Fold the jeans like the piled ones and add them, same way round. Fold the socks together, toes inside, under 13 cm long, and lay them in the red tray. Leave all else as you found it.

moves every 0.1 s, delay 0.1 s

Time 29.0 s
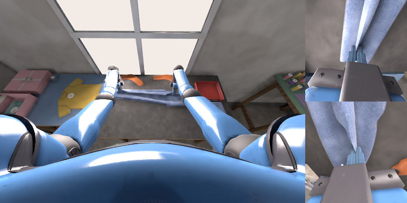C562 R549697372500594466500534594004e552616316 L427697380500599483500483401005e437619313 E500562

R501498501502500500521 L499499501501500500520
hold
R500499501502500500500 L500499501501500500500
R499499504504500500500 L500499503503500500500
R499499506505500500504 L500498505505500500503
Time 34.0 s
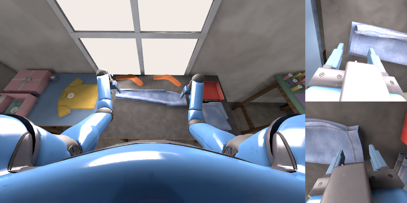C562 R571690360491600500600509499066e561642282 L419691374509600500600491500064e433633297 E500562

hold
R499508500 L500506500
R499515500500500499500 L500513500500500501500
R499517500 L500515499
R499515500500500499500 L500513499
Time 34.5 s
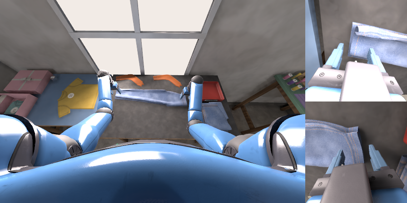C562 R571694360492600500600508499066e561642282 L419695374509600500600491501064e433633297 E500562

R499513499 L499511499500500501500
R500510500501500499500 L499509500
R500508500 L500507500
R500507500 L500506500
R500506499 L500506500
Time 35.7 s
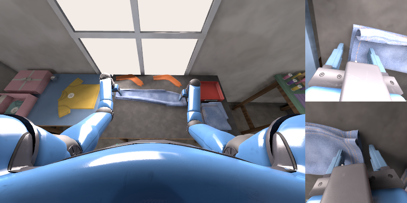C562 R571702361493600501600507499066e561643282 L418702374508600500600492500064e433633298 E500562

R496502500 L503502500
R496502500500500500484 L504503500500500499483
R498502499500500501500 L505503499
R499502499500500501490 L504502499499500499491
R498502500499500501490 L503502500499500498500
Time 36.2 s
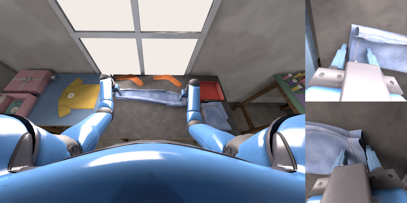C562 R569702361492600501600508499050e561643282 L420702374509600500600491500048e434633297 E500562

R498502500499500500495 L502502499500500498490
R498502500500499500500 L503502499
R498502500500500501493 L503502499500500499497
R497502499500500502500 L503503499
R498502500500500501493 L503503499499500498492
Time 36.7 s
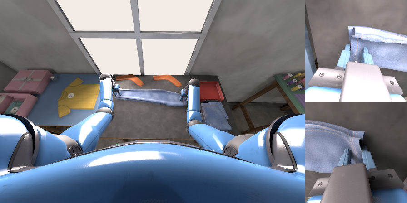C562 R568702361489599500599511499032e561643282 L421702374512599500599488500032e434633297 E500562

R498502500500500501500 L504502499
R498502500500500502493 L502503500500500498495
R498502500499500503500 L503502500500500497500
R498502500499500503493 L503502499499500496493
R497502500500500504500 L503502499499500496500
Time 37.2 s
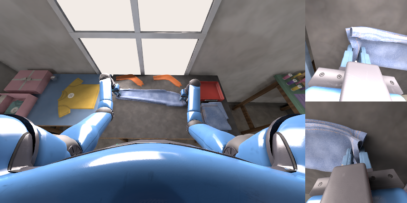C562 R566702361485599500599515499020e561643282 L423702375516599500599484500021e433633298 E500562

R498503499500500504492 L503502500500500496500
R498503499500500503492 L503502500500500497500
hold
R499503500500499500503
hold
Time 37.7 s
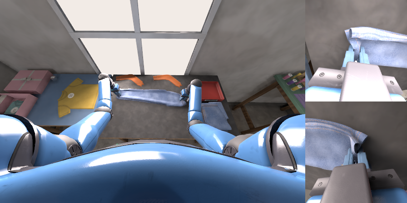C562 R566701361479598501598521499013e562642282 L423702374521598500598479500015e432632298 E500562

R499503500499500500500
hold
R499502500500500500497
hold
hold
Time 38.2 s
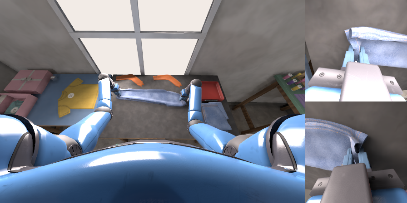C562 R565702361479598500598521500017e562642282 L423702374521598500598479500015e432632298 E500562

R500500500 L500500500
hold
hold
R500501500
hold
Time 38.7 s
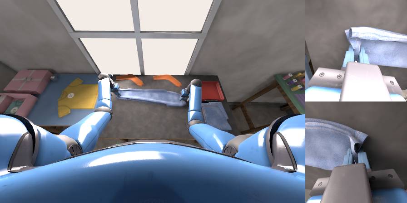C562 R565701360479598500598521500015e562642282 L423701374521598500598479500015e432632298 E500562

R500501500500500500492 L500501501500500500493
R500501500500500500492 L500501501500500500493
R500501500500500500492 L500501500500500500493
hold
R500502500500500500493 L501501500500500500494
R500502500500500500493 L500502500500500500494
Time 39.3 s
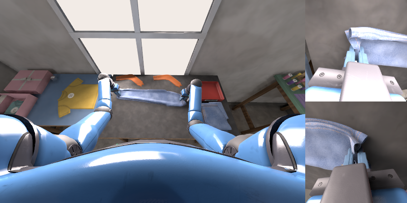C562 R565701361479598501598521500013e562642282 L423701375521598500598479500012e432632299 E500562

R500502500500500500494 L500502500500500500494
hold
hold
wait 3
L501497500501500498500
L503490500501500496500
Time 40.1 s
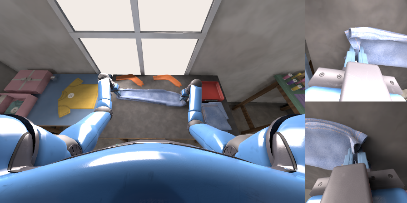C562 R565701361479598501598521500013e562642282 L423701375522598500598478500011e432632299 E500562

L504487500501500494500
L505485500502500494500
L506485500502500494500
L507485500501500495500
L508484501501500498500
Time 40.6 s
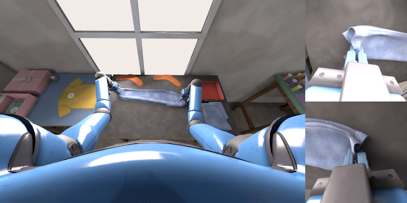C562 R566701360479598501598521500013e562642282 L426694374531595503595469499010e431633296 E500562

L510483501502500501500
L513483500502500502500
L515483500502499503500
L517484500502499503500
L519485500502500503500
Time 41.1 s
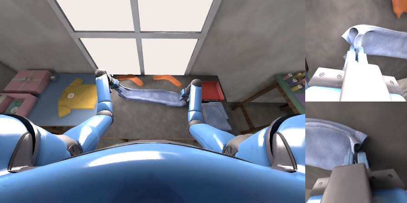C562 R566701360479598501598521500013e562642282 L432685374530595507595470499010e434636293 E500562

L519487500502500507500
L520488501502499510500
L523490500501499512500
L525491500501499512500
L525492500502500512500
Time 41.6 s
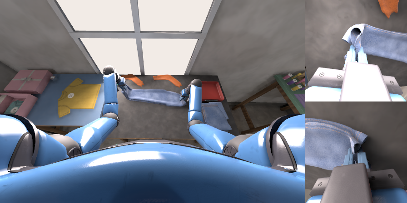C562 R566701360479598501598521500013e562642282 L443678374515598510599485499010e442638291 E500562

L524495500502500512500
L524499501501499511500
L524501501500499511500
L524503500500499511500
L523504500500499511500
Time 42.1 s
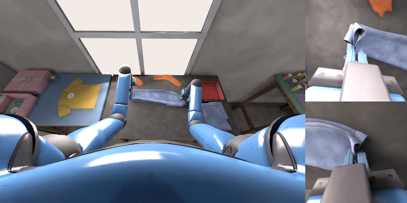C562 R566701360479598501598521500013e562642282 L456676374493599513600507500010e452638290 E500562

L522505501500500511500
L521506500500500511500
L520507500500499511500
L519508500500499510500
L518510500500500510500
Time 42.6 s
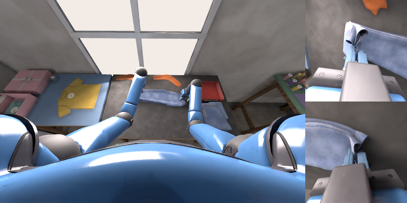C562 R566701360479598501598521500013e562642282 L468679374472595512596528502010e461636292 E500562

L517512500500500510500
L515512501501499509500
L513512500500499509500
L511511500500500508500
L510511500500500506500
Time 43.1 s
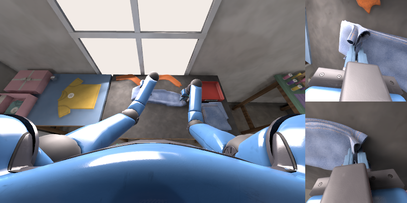C562 R566701360479598501598521500013e562642282 L477685374454588512589546503010e470632295 E500562

L509511500500500506500
L508511500500500506500
L506511501500500506500
L505510501500500505500
L503506500
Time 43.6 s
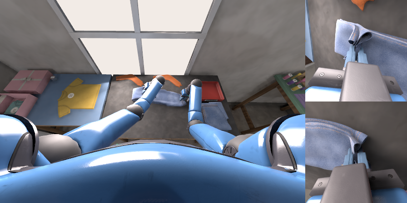C562 R566701360479598501598521500013e562642282 L481692374443582512582557503010e477626299 E500562

hold
L500500500500500500500
hold
hold
L501503501
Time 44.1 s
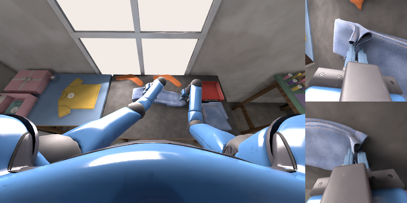C562 R566701360479598501598521500013e562642282 L482693374442580512581559503010e478624301 E500562

L502506500500500500510
L502504500
hold
L501500500
L501500500500500500510
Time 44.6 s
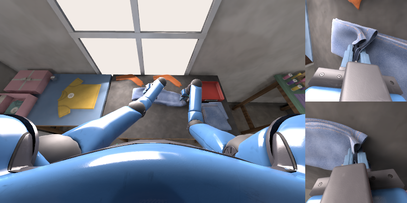C562 R565701360479598501598521500013e562642282 L483695374441580512581559503020e479623302 E500562

hold
L502499500
L505499500500500498500
L508500501501500496500
L511501500501500496500
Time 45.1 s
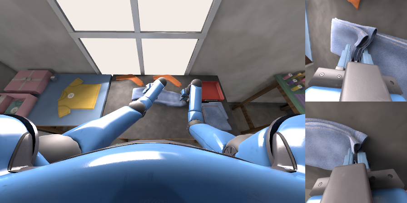C562 R566701360479598501598521500013e562642282 L484695374442581512582558503030e479623302 E500562

L514501500501501496503
L515500500501501495500
L515500500500500495500
L515499500500500495500
L516499500501501495500
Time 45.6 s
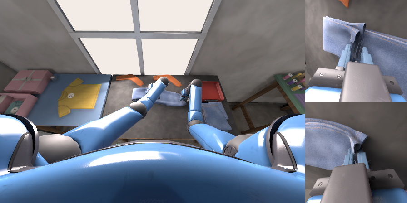C562 R565701360479598501598521500013e562642282 L491695374450585513586550504033e481623301 E500562

L516499500501501495500
L516498500500500495500
L513496501501500495500
L509496501501501494500
L504492500500501494500
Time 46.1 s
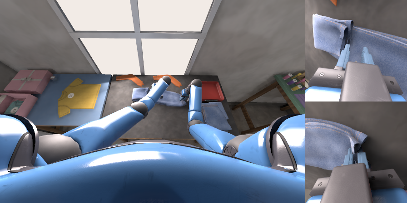C562 R565701360479598501598521500013e562642282 L500694374458590515591542504033e482623300 E500562

L501486499500501493504
L500480499501501493500
L500478498501500494507
L500479497500500494500
L498482497500501493506
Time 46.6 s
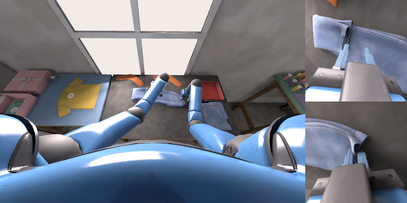C562 R566701360479598501598521500013e562642282 L501685374470594517595530503040e477629295 E500562

L494487497500501493500
L488492497499500493506
L479494496499500493500
L472494495499501492506
L466495495499501492500
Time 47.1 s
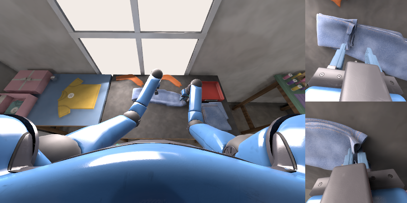C562 R565701360479598501598521500013e562642282 L495678372483597517599517501052e470634291 E500562

L462495495499500493506
L460496495499500493500
L459497496498500493506
L462498497498501493500
L466499497499501493504
